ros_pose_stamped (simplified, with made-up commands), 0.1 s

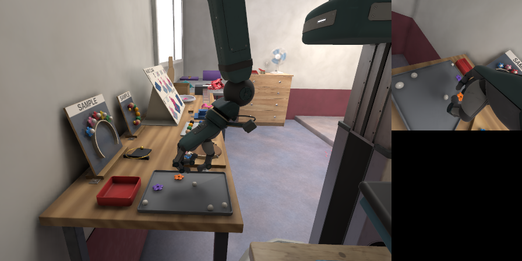R 422 189 39, 2 1 -100, 90 43 2, 8, tips 17 31 106, 18 63 108, 6 44 75. Base. Camera 340 659 327, 15 -93 -34, -99 -17 1
pose: {position: {x: 0.4224, y: 0.1888, z: 0.0394}, orientation: {x: 0.533, y: 0.846, z: 0.010, w: 0.007}}
gripper: {position: 0.0075}
thumb: {thumb_x: 0.0174, thumb_y: 0.0309, thumb_z: 0.1061}
index: {index_x: 0.0179, index_y: 0.0632, index_z: 0.1075}
middle: {middle_x: 0.0062, middle_y: 0.0435, middle_z: 0.0746}
base: {forward: 0.0000, left: 0.0000, turn_left: 0.000}

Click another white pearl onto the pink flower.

pose: {position: {x: 0.4217, y: 0.1901, z: 0.0323}, orientation: {x: 0.533, y: 0.846, z: 0.010, w: 0.007}}
gripper: {position: 0.0072}
thumb: {thumb_x: 0.0174, thumb_y: 0.0303, thumb_z: 0.1059}
middle: {middle_x: 0.0062, middle_y: 0.0436, middle_z: 0.0747}
base: {forward: -0.0002, left: 0.0000, turn_left: 0.000}
